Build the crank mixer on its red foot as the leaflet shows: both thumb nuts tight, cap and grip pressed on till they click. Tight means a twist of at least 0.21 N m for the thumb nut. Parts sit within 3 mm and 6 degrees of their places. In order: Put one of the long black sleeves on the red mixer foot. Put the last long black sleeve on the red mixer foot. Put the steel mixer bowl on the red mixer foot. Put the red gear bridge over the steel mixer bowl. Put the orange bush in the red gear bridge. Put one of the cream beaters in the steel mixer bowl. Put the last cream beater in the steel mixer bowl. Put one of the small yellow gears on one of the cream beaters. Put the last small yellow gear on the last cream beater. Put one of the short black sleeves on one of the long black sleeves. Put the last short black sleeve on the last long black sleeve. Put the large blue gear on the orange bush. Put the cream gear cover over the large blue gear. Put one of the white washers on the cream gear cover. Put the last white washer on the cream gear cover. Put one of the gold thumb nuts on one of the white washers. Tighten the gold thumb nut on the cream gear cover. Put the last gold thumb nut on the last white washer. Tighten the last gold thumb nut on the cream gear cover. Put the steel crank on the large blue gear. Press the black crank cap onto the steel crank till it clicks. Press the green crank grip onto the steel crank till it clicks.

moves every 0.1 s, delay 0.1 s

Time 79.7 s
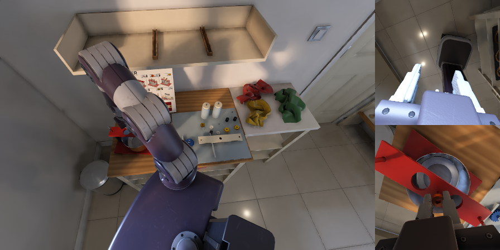C558 R429680357496600505574499568021e452560331 L404651208500600500540500592060e439534203 E433558

hold
hold
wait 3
R502499499
hold
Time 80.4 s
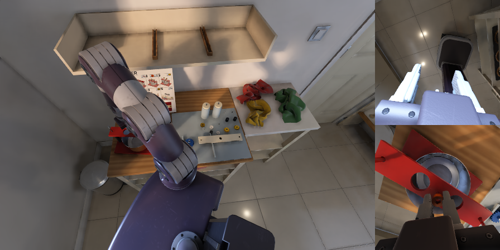C558 R429680357496600505574499568021e452560331 L404651208500600500540500592060e439534203 E433558

hold
hold
R501501500
R501503500
R501504500
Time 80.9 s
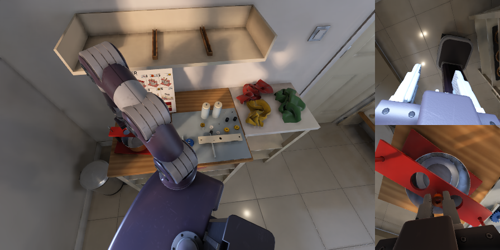C558 R429680357496600505574499568021e452560332 L404651208500600500540500592060e439534203 E433558

R501504500
R501505499
R501505499
R501504499
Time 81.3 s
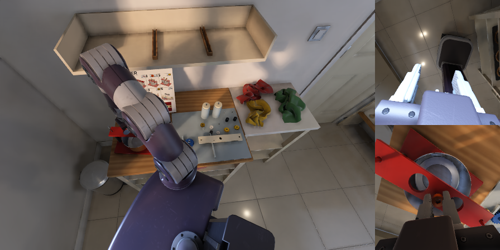C558 R429683357496600505574499568021e451562333 L404651208500600500540500592060e439534203 E433558

R501504500
R501504500
R501504499
R501504499
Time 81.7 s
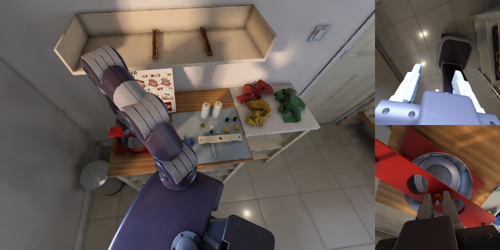C558 R429685357496600505574500568021e451564334 L404651208500600500540500592060e439534203 E433558

R501504499
R501502499500500501500
hold
hold
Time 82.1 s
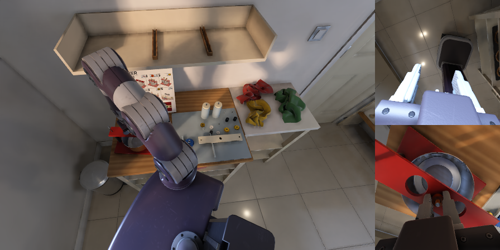C558 R429686357496600505574500568021e450565334 L404651208500600500540500592060e439534203 E433558

hold
R501500500500500500514
R501500500500500500513
hold
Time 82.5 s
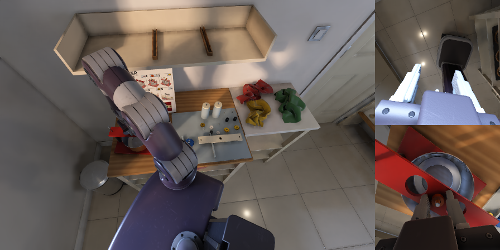C558 R429687357496600505574500568035e450565334 L404651208500600500540500592060e439534203 E433558

hold
R501492499
R501482499
R507471499500501500500e510476494 Le501500500
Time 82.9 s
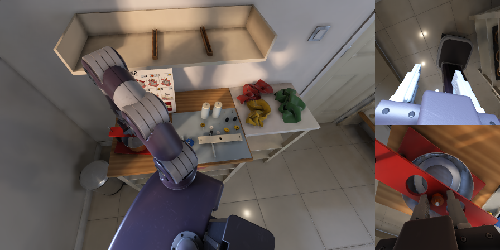C558 R429683357496600505574500568034e452562333 L404651208500600500540500592060e439534203 E433558

R517464500499503499500e518470492
R527468501498504499500
R532480501498505499500
R531489501498505498500
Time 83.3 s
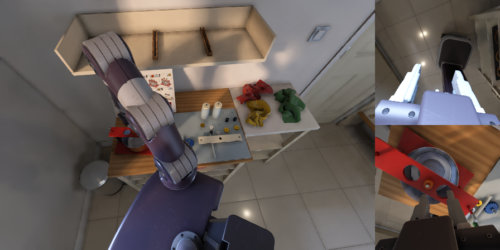C558 R439672357496600503577501564034e461552331 L404652208500600500540500592060e439535204 E433558

R527496501498505498500
R531499502498505498525
R541499504499506498500
R548499507499508498500
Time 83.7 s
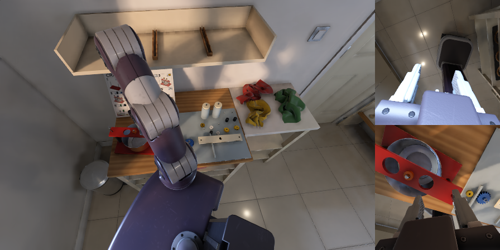C558 R453670358499600501582501557059e469550332 L404652208500600500540500592060e440535203 E433558

R547500509499508498500
R539500510499506499500
R530500509499505499500
R527499510500505499500
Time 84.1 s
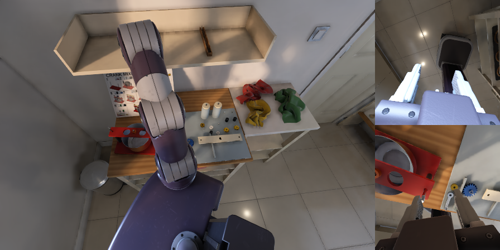C558 R469670362499600499587501549059e478549336 L404652208499600500540500592060e439535203 E433558

R531499513501505499500
R537500516500506499500
R540500518500507499500
R537500517500506499500
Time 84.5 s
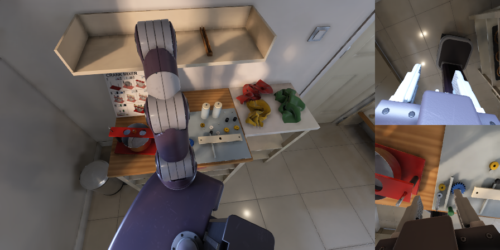C558 R484671369499600499591501541059e488550340 L404652208500600500540500592060e439535203 E433558

R528499512500504499500
R525500512502504499500
R529501515503505499500
R536503522505506500500
